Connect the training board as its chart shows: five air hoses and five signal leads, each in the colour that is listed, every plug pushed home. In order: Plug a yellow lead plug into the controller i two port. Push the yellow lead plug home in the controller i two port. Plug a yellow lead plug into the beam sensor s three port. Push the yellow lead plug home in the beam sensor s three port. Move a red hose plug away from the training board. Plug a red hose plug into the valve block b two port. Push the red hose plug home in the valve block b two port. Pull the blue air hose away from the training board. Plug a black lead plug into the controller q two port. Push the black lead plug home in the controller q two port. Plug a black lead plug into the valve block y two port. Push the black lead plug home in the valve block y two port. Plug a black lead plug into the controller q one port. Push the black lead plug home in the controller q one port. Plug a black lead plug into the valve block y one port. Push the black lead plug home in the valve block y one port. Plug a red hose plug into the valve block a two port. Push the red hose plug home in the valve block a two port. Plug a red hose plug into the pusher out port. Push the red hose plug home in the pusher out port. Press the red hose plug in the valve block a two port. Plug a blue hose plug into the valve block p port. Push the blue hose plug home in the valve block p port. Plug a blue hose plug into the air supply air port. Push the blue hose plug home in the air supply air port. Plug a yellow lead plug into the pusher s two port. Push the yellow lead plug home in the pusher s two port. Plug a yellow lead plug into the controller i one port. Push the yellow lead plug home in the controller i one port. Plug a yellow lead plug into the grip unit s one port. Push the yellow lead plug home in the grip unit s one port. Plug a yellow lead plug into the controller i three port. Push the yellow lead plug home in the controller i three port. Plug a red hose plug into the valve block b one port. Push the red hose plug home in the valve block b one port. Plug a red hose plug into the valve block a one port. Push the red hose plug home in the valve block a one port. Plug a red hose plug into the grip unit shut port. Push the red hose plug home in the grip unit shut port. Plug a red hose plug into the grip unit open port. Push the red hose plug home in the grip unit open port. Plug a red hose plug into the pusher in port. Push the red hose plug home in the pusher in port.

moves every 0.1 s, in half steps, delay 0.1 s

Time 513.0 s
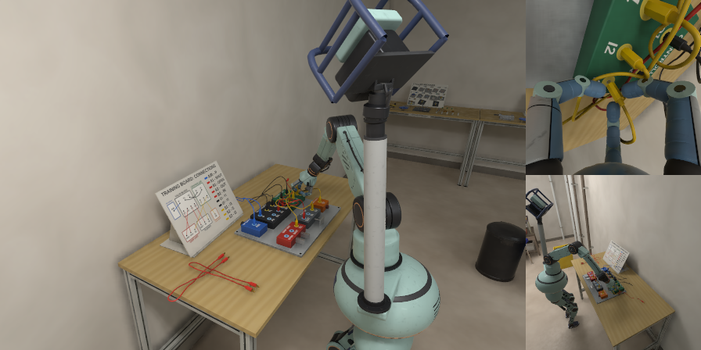C523 R544695647462588529429452552022t500481633i517510632m484509632e573587560

R493500505472500466500i502499502
R493500505473500464500
R495502505473500464500
R495502505476500469500i500501501
R495502505481500473500i499501500
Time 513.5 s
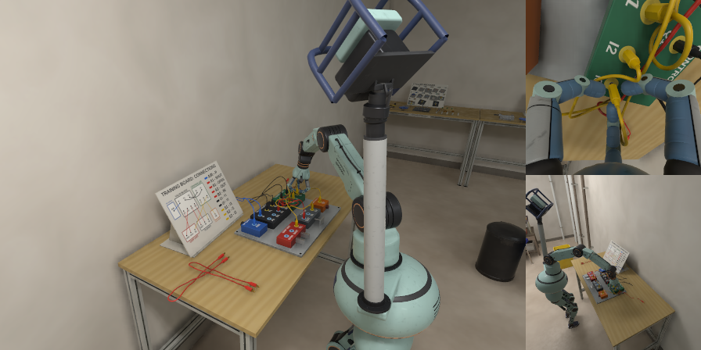C523 R544695648491599506420490559023t500481633i519509634m484509632e566600565

R496500501486500482500i498501499
hold
R500500500
hold
hold
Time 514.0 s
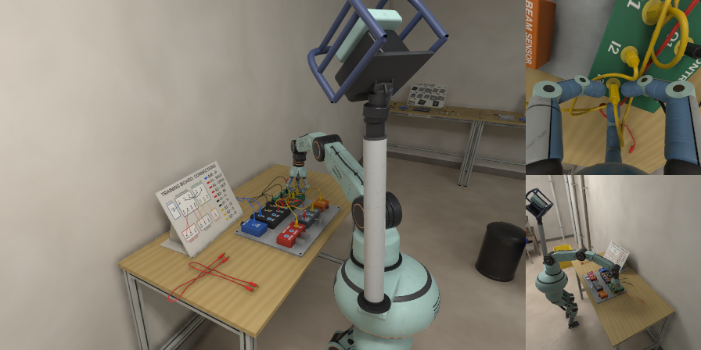C523 R544695648499600500419500559022t500481633i517510633m484509632e564608567

Rt500505500i495498500m504498500
hold
Rt500505500i495497500m504498500
Rt500504500i495497500m504498500
Rt500504500i496497500m504497500
Rt500502498i496498497m504498497
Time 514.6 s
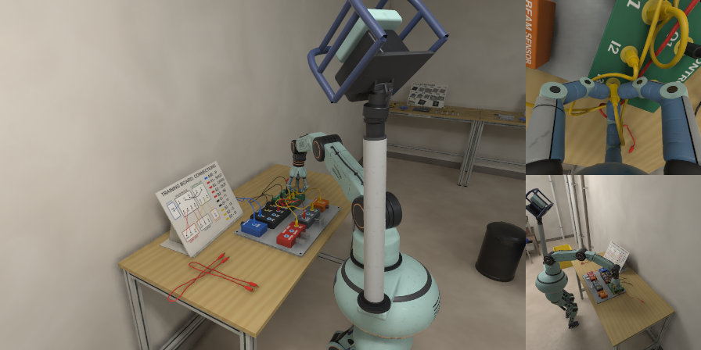C523 R544695648499600500419500559011t500487633i512507633m488507633e564608567

Rt500507495i489494492m511494492
Rt500512491i483491485m517491486
hold
R500502500t500511493i484491487m516491488
R502506500t500510493i484492488
R502516500i485492488m515492489
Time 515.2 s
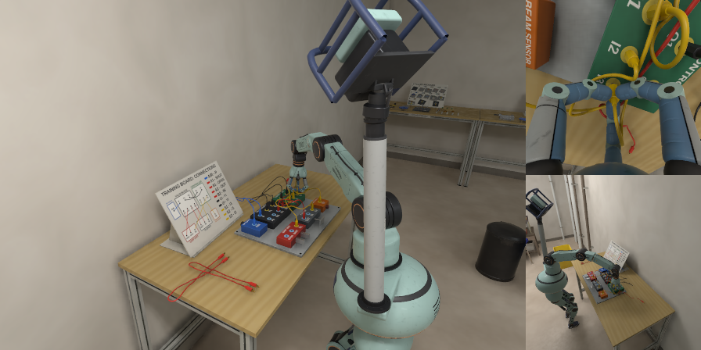C523 R544695648499600500419500559007t500489632i511506632m489506632e564608567

R500522500t500509494i485492489
R500524500m514492490
R500524500
R502524500t500510493i484492488m515492489
R500516500
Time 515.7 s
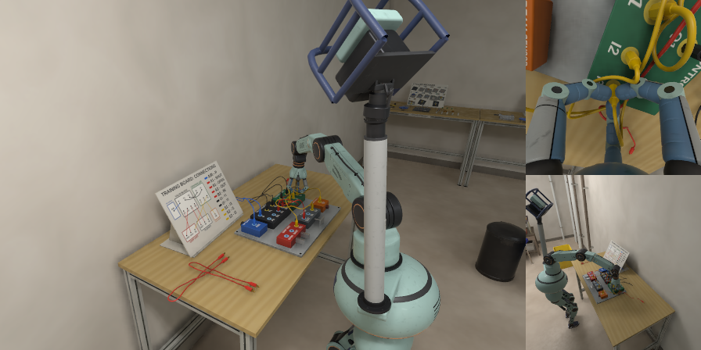C523 R544697648499600500419499559007t500489631i511505632m489506632e564609567

R500510500t500511493i483491488m516492488
R500506500i483491487m516491488
R502502500
R502500500i484491488
Rm515492489
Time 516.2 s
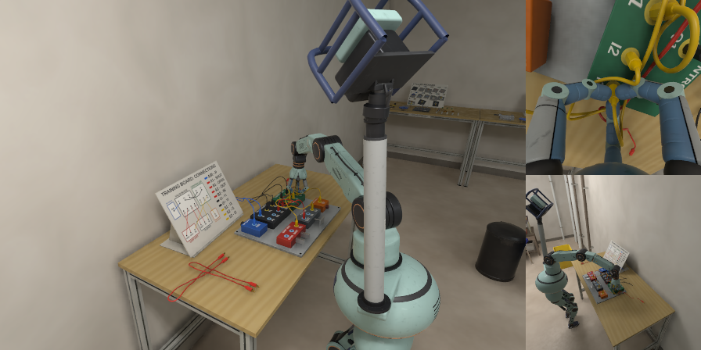C523 R544697648499600500419499559007t500489632i511505632m489505632e564609567

R500500500
Rt500510494i485492489
Rm514493490
R500502500t500509494i486493489m513493490
R500506500i486493490m513493491
R500512500
R500516500
R500520500
hold
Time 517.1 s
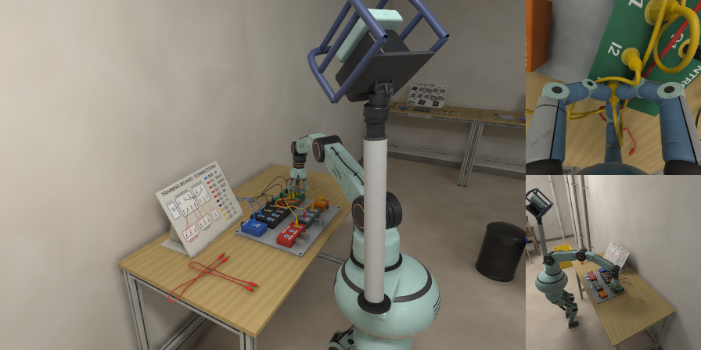C523 R544697648499600500419499559008t500489631i511505632m489506632e564609567

Rt500510494i485492489m515492490
R500514500t500511493i484492488m515492488
R500508500
R500504500
R500502500m515492489
R500500500
hold
Rt500510494i485492489
Rt500509494m514493490
Ri486493490m513493490
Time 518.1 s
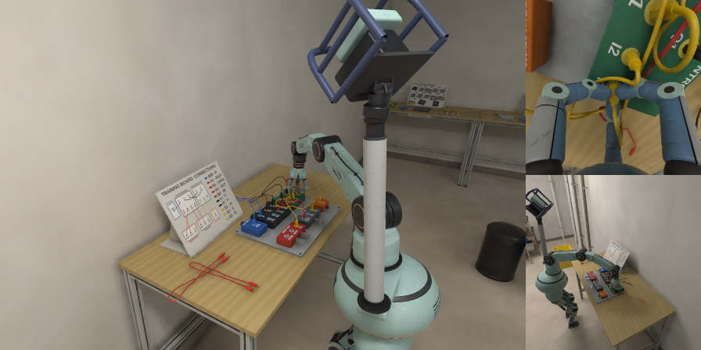C523 R544697648499600500419500559007t500489632i511505632m489506632e564609567

Rt500503497i493497494m507497495
Rt500493500i503502498m497502498
Rt500488502i509506500m491506500
Rt500488502i509507501m490506501
Rt500494501i508505502
Ri503502501m497502501
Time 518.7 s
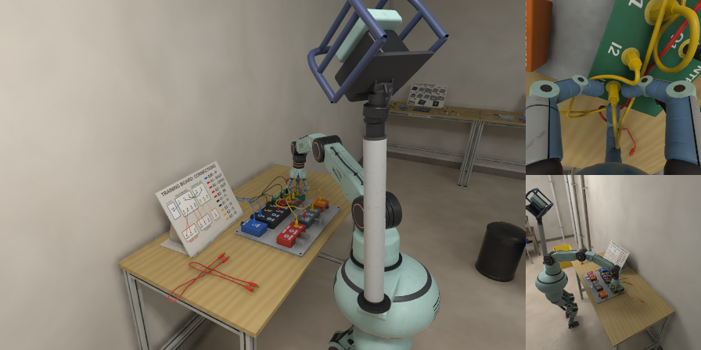C523 R544697648499600500419500559029t500477633i519511632m480511632e564609567

hold
R500500500500502498500m501500500
R500498500500506498500
R500496500500514500500
R500492500500526500500
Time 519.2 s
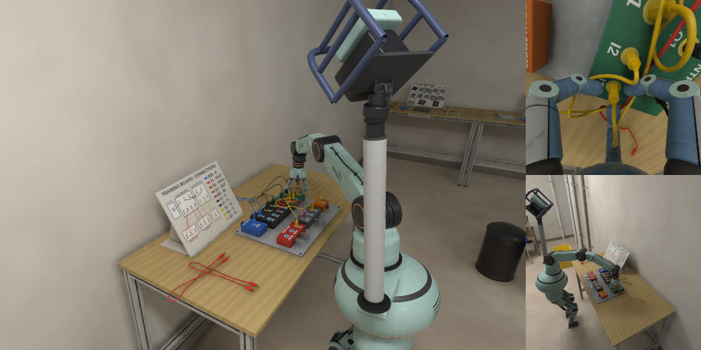C523 R544697648500600500423500563030t500477633i520512633m480512632e564609567

R500484500500538500500
R500472500500542500500
R500460500500538500500
R500446500500526500500
R500436500500514500500
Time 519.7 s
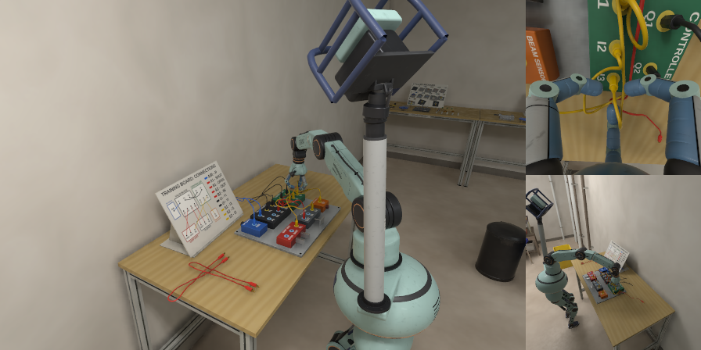C523 R544688648500600500447500585030t500477633i520512633m480512632e564604566

R500432500
R500440500
R500466500
R500492500
hold
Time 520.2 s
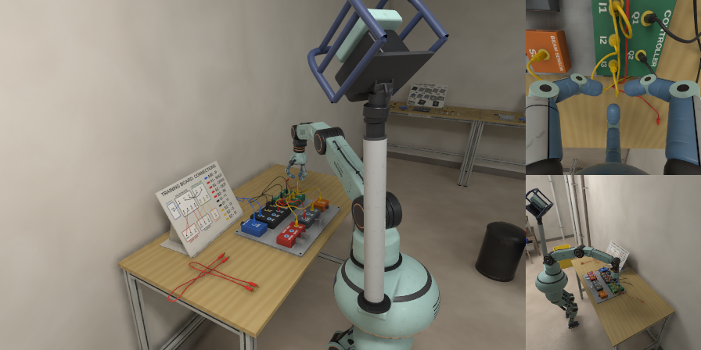C523 R544676647500600500449500586030t500477633i520512633m480512632e564600564

hold
R493478491503486496500i499499500
R485458480507470495500t500505497i494496497m506497497
R471452460509460493500t500504499i497498500m503498500
R460460440509458491500t500505497i494496496m506496496
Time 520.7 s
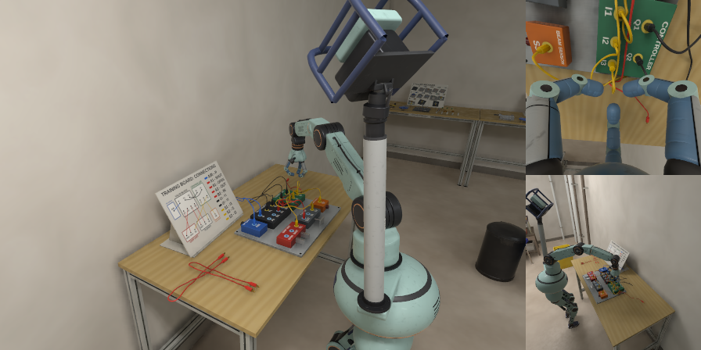C523 R541669643503600504434499575022t500480631i516509631m484510631e562589558

R446468422508456487500t500501501i500500501m500500501
R436476407508456487500t500503499i495497498m505497498
R429486398506460487500t500498502i502501502m498501502
R427492395506462489500t500499501m498501502
R427496395504464488500i503502502
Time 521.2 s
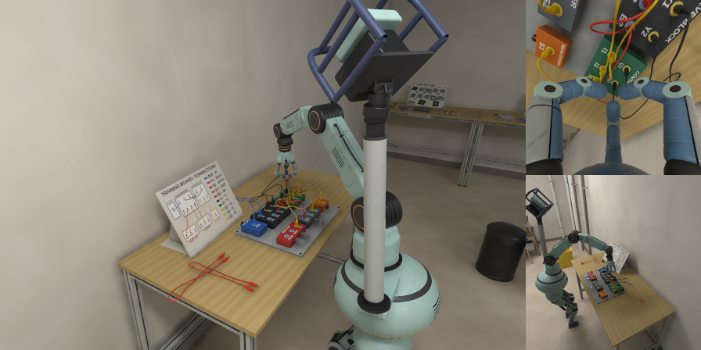C523 R523664619510598515410503544019t500481632i515508632m485509631e553568538

R427498395504466488500
R425500395502468488500
R426500393502470486500
R426500393502470486500
R427500395502472488500
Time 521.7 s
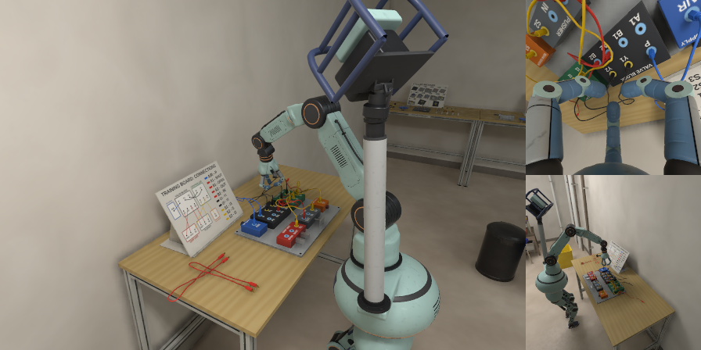C523 R504663590517596522402513515021t500481632i516509633m484509633e546561521

R425502395502472488500
R427504395500472486500
R427508395500472486500
R427512397500472486500
R427516397500470486500
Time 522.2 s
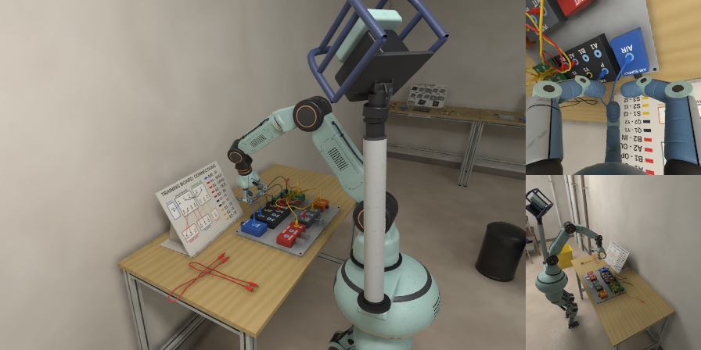C523 R484665562522593529404526489021t500481632i516509633m484509633e536561509

R429522398500470486500
R429530400500470484500
R429538400498468482500
R432546404499468480500
R436556407499466480500
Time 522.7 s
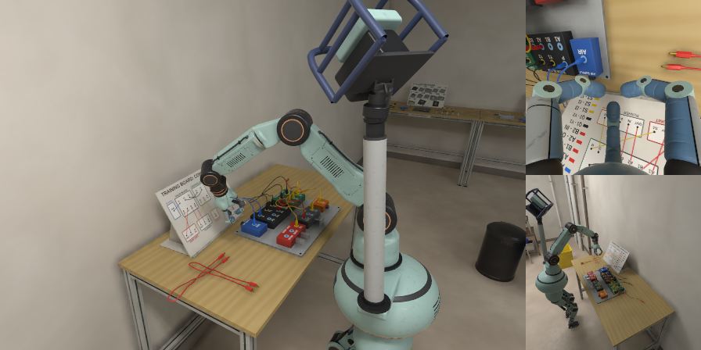C523 R465673535528589537417541463021t500481632i516509633m484509633e520572498

R439572413497464477500
R448580424497464475500
R463570447497470479500
R478556469498478486500
R488568482498478488500
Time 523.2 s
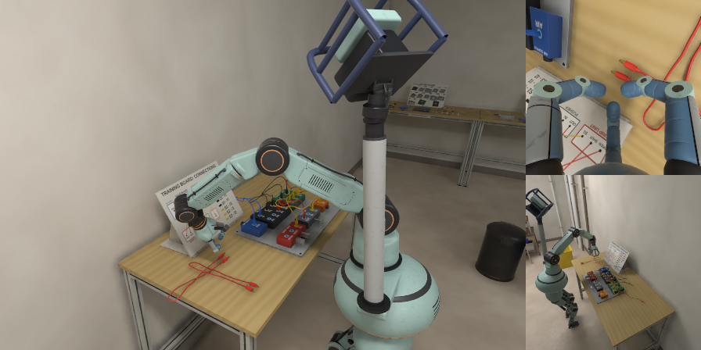C523 R453690518533584543439554442021t500481632i516509633m484509633e506588489

R490582485496478485500
R493556491497486490500
R498522498
hold
hold
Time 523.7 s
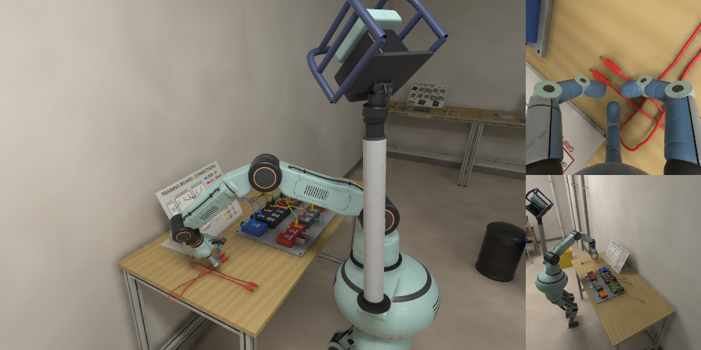C523 R452703515535582546451558434021t500481632i516509633m484509633e501601486

R511504508500500502500
R524512513498498502500
R532520518497496504500
R530524518
R521520511498498502500
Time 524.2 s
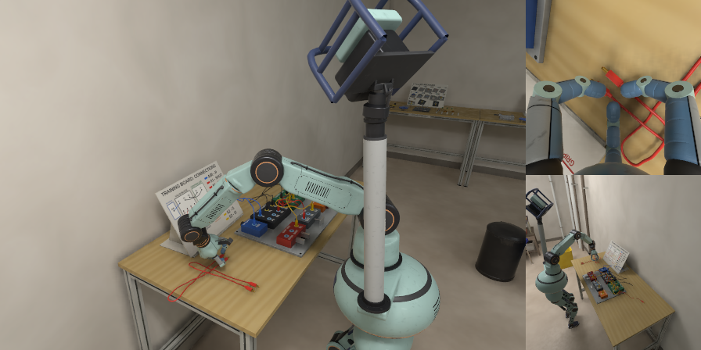C523 R457707519532583546452556433021t500481632i516509633m484509633e502597489

R509514507
R505516507
R507520505
R506514503
hold
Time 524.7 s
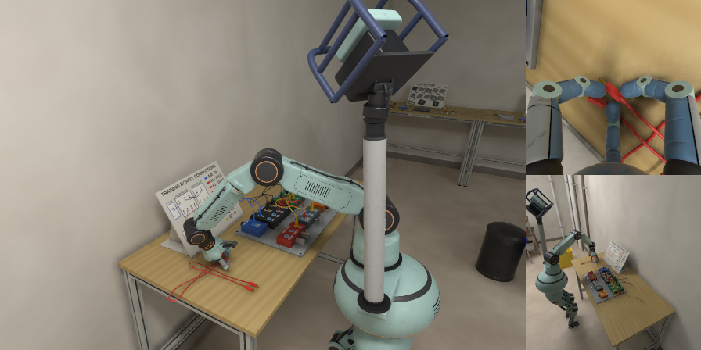C523 R459710520531584545452555432021t500481632i516509632m484509632e502598490

hold
Rt500505500i496498500m504499500
hold
Rt500505500i496498500m504499501
Rt500503500i496498500m504499501
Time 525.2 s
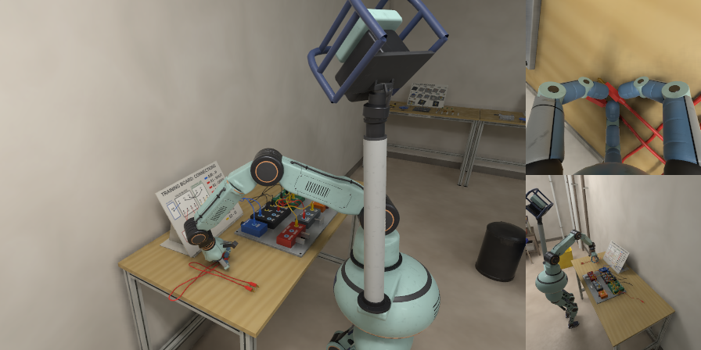C523 R459711520531584545452555432013t500486632i513507632m487507632e502598490

Rt500500499i499500499m501501500
Rt500502498i496498497m504499498
Rt500503498i495498497m505498497
Rt500504498i494497497
R500504500i493497497m506498497
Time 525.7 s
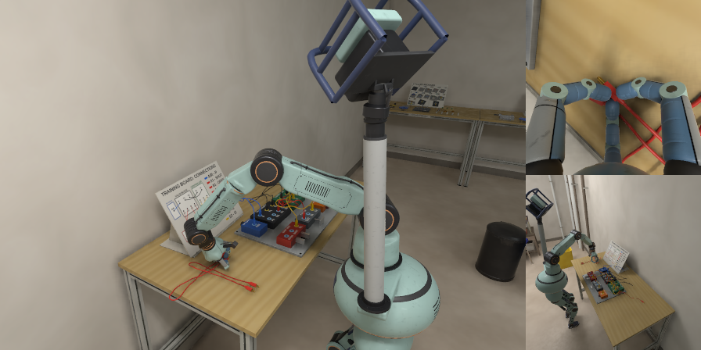C523 R459711520531584545452555432009t500489630i512506632m488505632e502598490

R500506500t500503499i493497496m507498496
hold
Ri492497495
hold
R502504502
R502498502
R502490502
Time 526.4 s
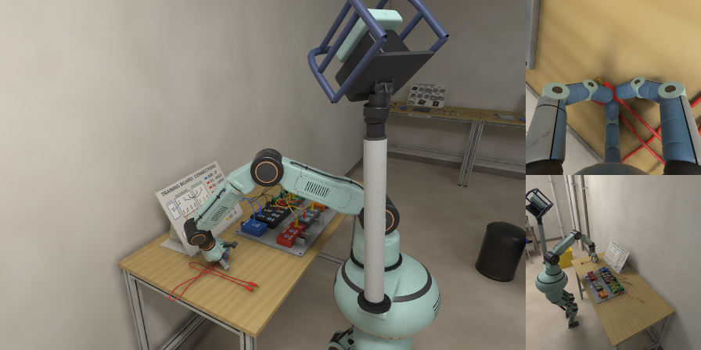C523 R459711520531584545452555432007t500491629i512505632m488505632e502598490

R500478500
R500464500t500502500m508498496
R500454500
R500448500
R500454500t500501500
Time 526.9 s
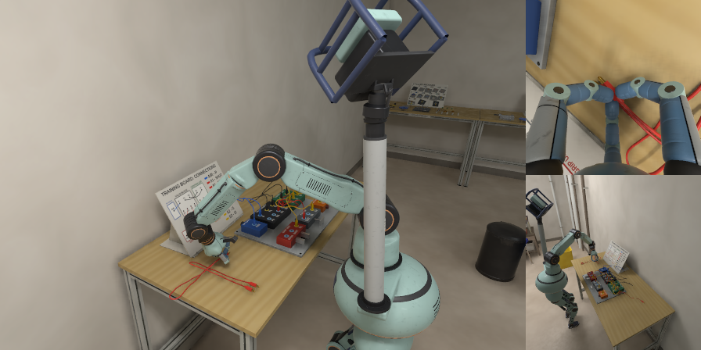C523 R459704521531584545452555432007t500491630i512505633m488505632e504593490

R500466500i493498496m507498496
R500480500t500499500i494498496m506499496
Rt500499501m505499497
Ri495499497
hold
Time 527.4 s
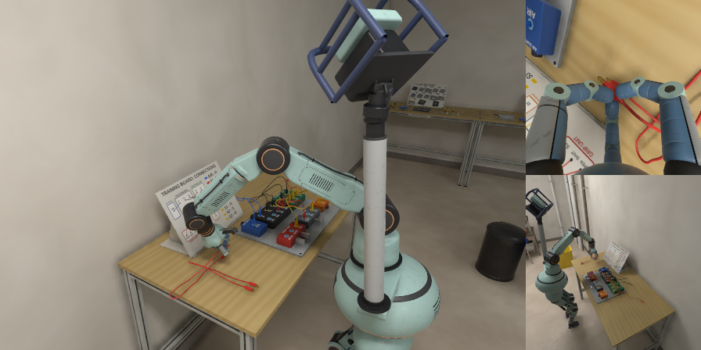C523 R460696521531583545452555432007t500491630i512505633m488505632e507588490

R500500500
R500494500502504502500
R504474501509514509500
R512454504516526518500
R529446510523538527500
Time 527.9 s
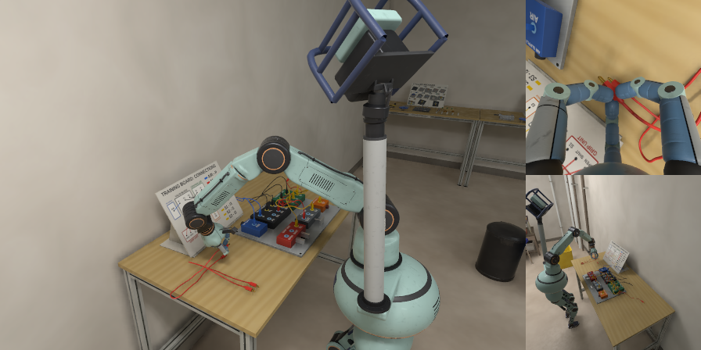C523 R460692521531583547444555438007t500491630i512505633m488505632e509584489

R544448518528548534500
R561456528529552538500
R574462538529554540500m504499498
R580470547529552540500
R585478556529552542500
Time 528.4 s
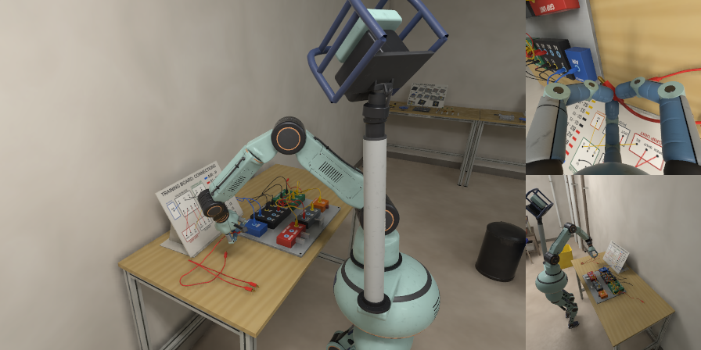C523 R473681527526580554412542480007t500491630i512505633m488505632e520570491

R584488566527552542500
R583494576526550544500
R575498585526548546500
R569498590526548546500i496499497
R559500599526548548500
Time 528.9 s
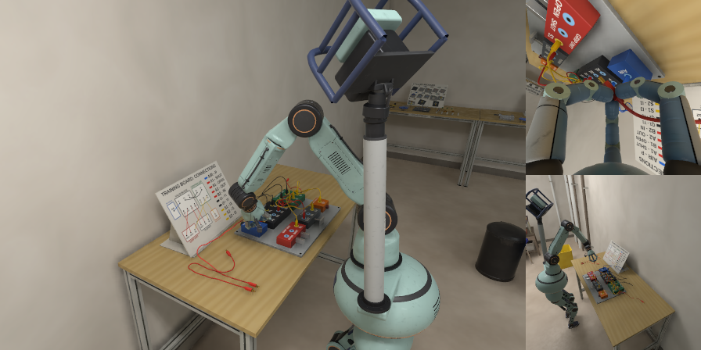C523 R497677549520575563406496535007t500491630i512505633m488505632e534559499

R551500604524548550500
R540500608523548554500
R532502609525548556500i496499498
R521508600523544556500
R513514586521542553500i495499498m505499498
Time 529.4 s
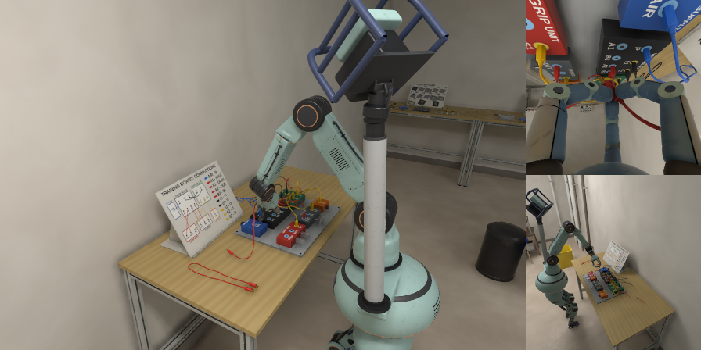C523 R508677575516570570439452562007t500491630i512505633m488505632e538560509

R508522574521540553500
R505528555518534547500
R500524532512524532500t500500501m504500498
R498520516507516523500i496500498
R499532510509516523500t500499501m503500498
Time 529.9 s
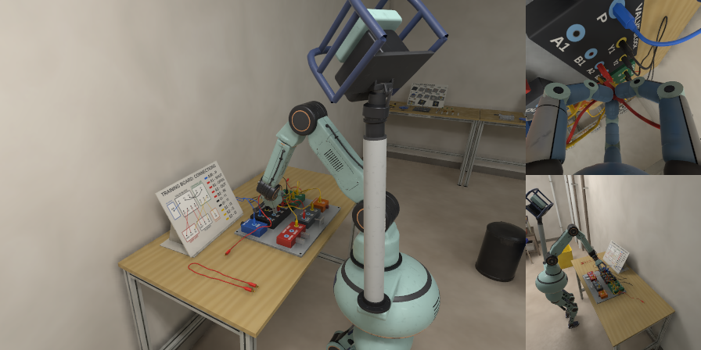C523 R510683592512564576490425565007t500491631i512504633m488505633e535567520

R501538510509516523500m503500499
R499526506504508515500i497500499
hold
Rm502500499
Rt500498501i498501499
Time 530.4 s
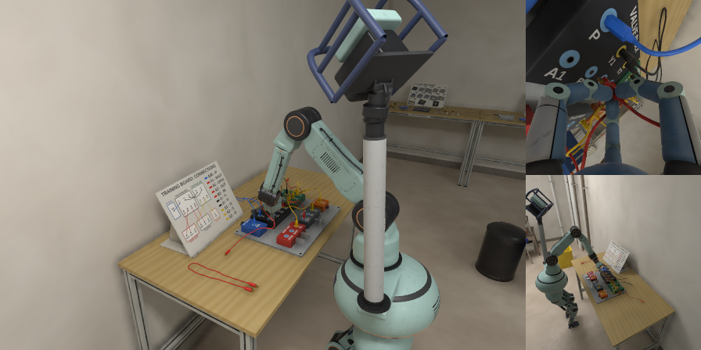C523 R510689594510562578505422562008t500490632i512505633m488506633e532571523

hold
Ri498502499m503500499
R500504498499500506500
R501508496496500512500
R503508496496500514500i497501498m504500498
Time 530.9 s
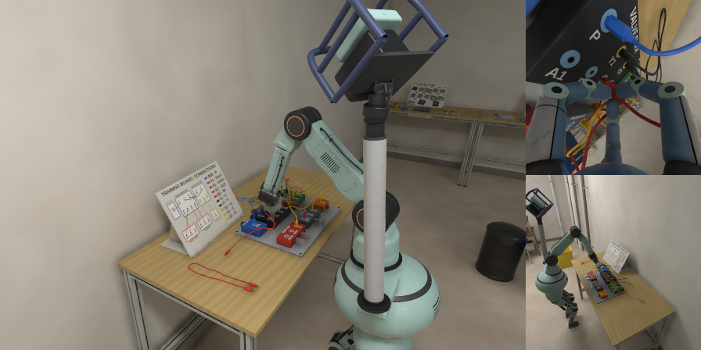C523 R510690594508563577507422562010t500488632i512506634m488506634e533571523

R502508498496502512500i496501498m504499498
R502506500499500508500
R500502500500500502500m504499498
R500500500i495500497m505498497
hold
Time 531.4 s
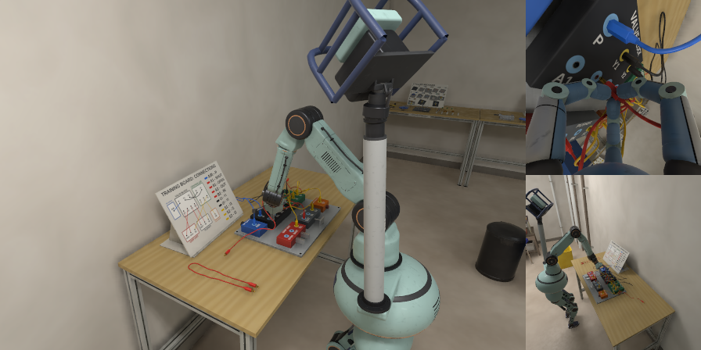C523 R510691593504565576513424564010t500488633i512506633m488507634e534571523

hold
R502500498i494500497m506498497
R504502499
R504506499
R502508500i493500497m506498496
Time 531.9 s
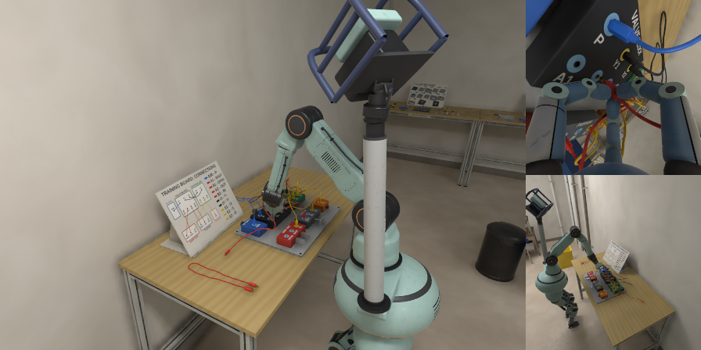C523 R511691593504565576513424564010t500488633i512506633m488506633e534571524

R500508500m507498496
R500506500
Ri492499496
hold
Rm508498495
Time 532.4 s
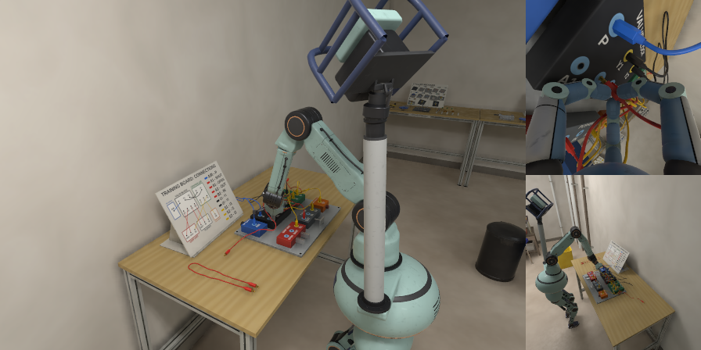C523 R511693593504565576513424564010t500488633i512507633m488506633e533572524

hold
R498502500498500500500t500505500i495499497m505499497
R498502500486500500500i498499499m502499499
R496504499473500502500t500505500i499499499
R498502500467500502500t500500499i498498498
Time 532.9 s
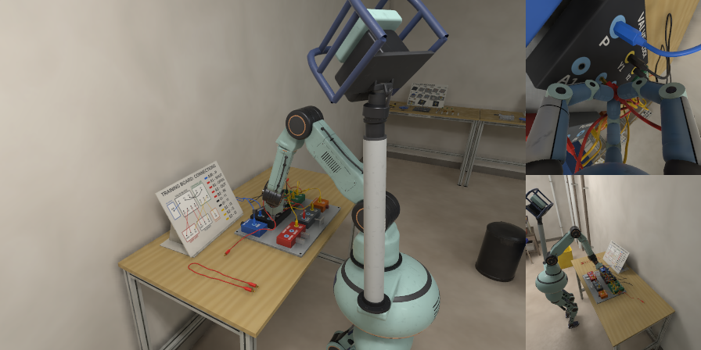C523 R510693593503572570513431571007t500493633i512507634m488507634e536570524

R498500500469500502500t500506495i489493492m511493492
R498502500482500502500t500512491i481489484m519489484
R498510500t500515488i476487478m524487477
R498512498498500500500
R500512498t500510493i475486477
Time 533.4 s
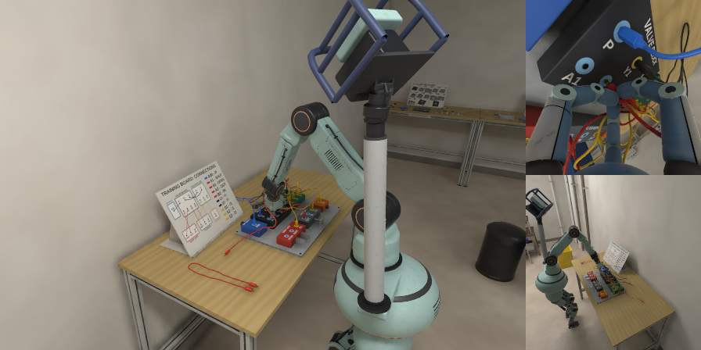C523 R510694593503580559514441579002t500500626i512507634m488507634e539568525

Rt500504500m524489478
Rt500501503i475496480m525493480
Rt500501503
Rt500502502i474497481m525493480
Rt500502501i473497480m526493479
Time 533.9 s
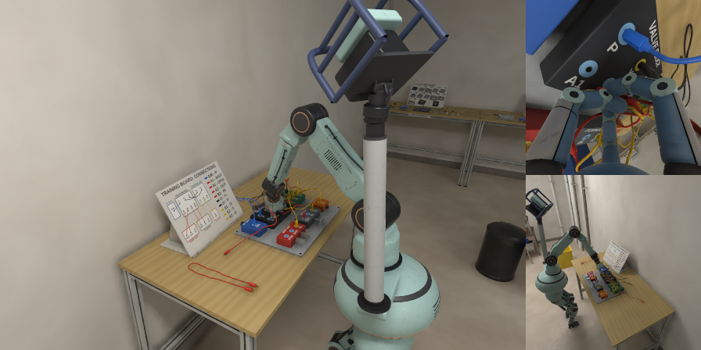C523 R510695592503581559514441580005t500509622i511493631m490498632e538569526

Rt500503500i473497479m526492478
Rt500503499i472498478m527492477
Rt500503499i472498478
Rt500503499m527492477
Ri472498477
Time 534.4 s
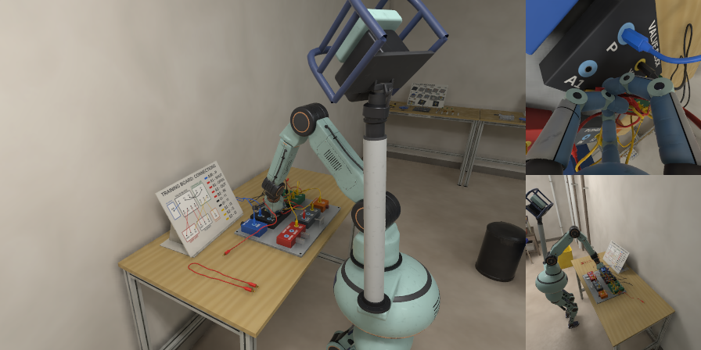C523 R510695592503581559514441580007t500511622i511492632m490498632e538568526

Rm527492476
Ri471499477m527492476
Ri471499477
hold
hold
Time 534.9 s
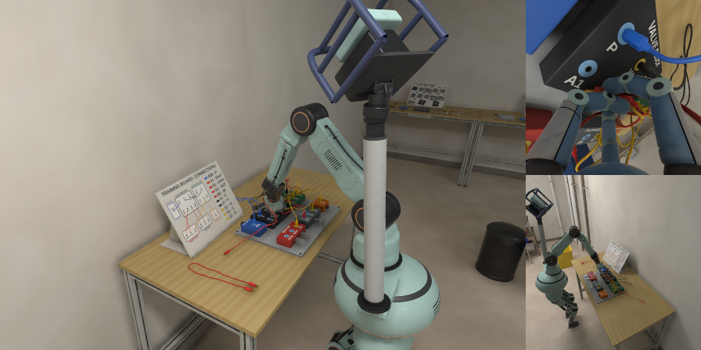C523 R510695592503581559514441580009t500513622i511490632m491497633e538568526

Rm528493476
hold
hold
hold
hold
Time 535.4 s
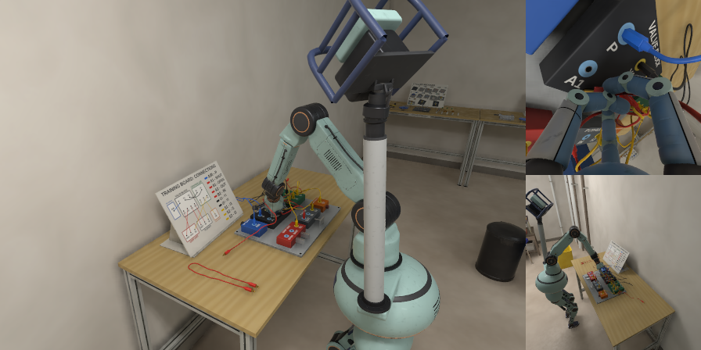C523 R510695592503581559514441580009t500513622i511490632m491496633e538568526

Rt500501500
hold
hold
Rt500501499
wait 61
R500494500t500498501i473499478m525492478
R500486500t500486506i484505488m513499488
R500482500t500475510i500515498m496509498
R500482500t500471511i509520501m488514500
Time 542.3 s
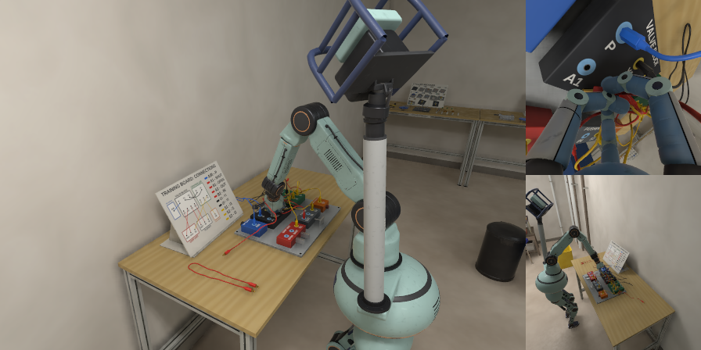C523 R510694592503581559514441580008t500511622i511489632m491496633e539567525

R500484500t500477509i511520501m488514500
R500488500t500483505i508511501m493509501
Rt500492501i503505501
Rm500501500
hold
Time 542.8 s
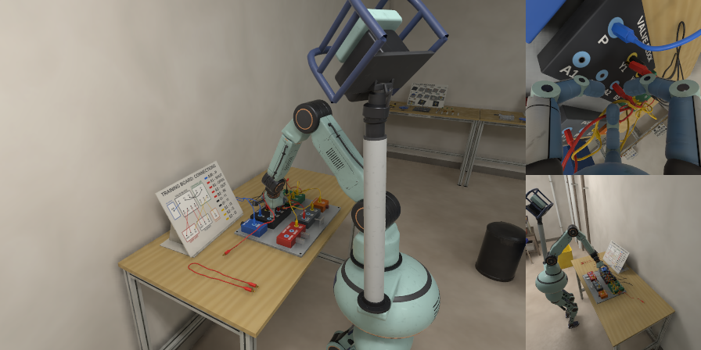C523 R510690592503581559514441580029t500478633i520511633m480511633e540565523

hold
hold
R500492498
R503480496
R503470492
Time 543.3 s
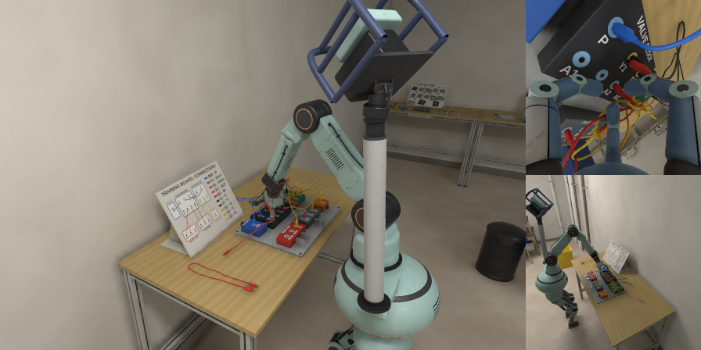C523 R510689592503581559514441580030t500477633i520511633m480511632e541564522

R502466488
R499462478
R498460467
R496466457
R494474453
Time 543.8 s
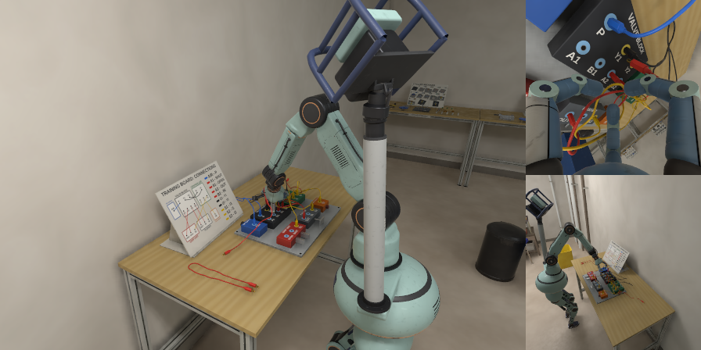C523 R510679586503581559514441580030t500477633i520511633m480511632e546557514

R491482450
R489488450
R489492448
R487494446
R487496446
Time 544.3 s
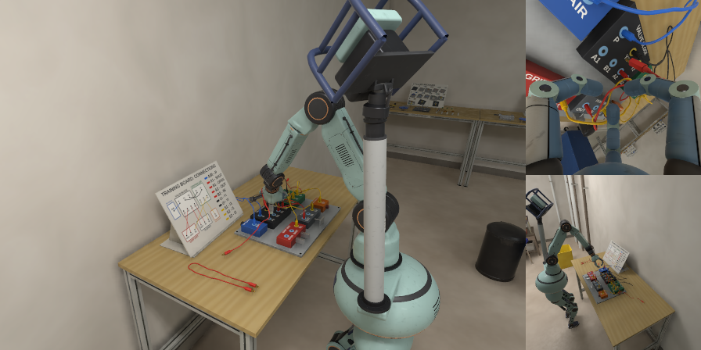C523 R508675572503581559514441580030t500477633i520511633m480511632e547553507

R487500446
R487502448
R487502448
R487504448
R489506446
